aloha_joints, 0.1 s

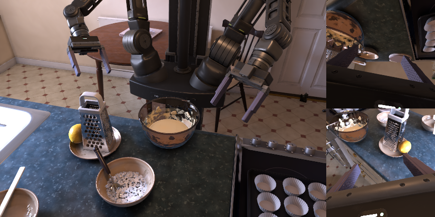R joints 29 -31 -12 139 39 60 58, 360 -266 1075, 60 55 -58, 76 -61 21, 110. L joints -12 -19 -26 129 17 34 110, 474 248 1073, 61 -40 -68, 58 81 5, 110. Torso joints 534. Camera 1160 229 1551, -78 -22 -59, -27 96 0
[-0.213, -0.336, -0.452, 2.256, 0.292, 0.596, 1.917, 1.00, 0.508, -0.540, -0.218, 2.431, 0.688, 1.043, 1.006, 1.00, 0.534]

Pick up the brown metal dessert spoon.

[-0.214, -0.335, -0.454, 2.256, 0.294, 0.596, 1.915, 0.88, 0.507, -0.539, -0.218, 2.431, 0.688, 1.042, 1.005, 1.00, 0.534]
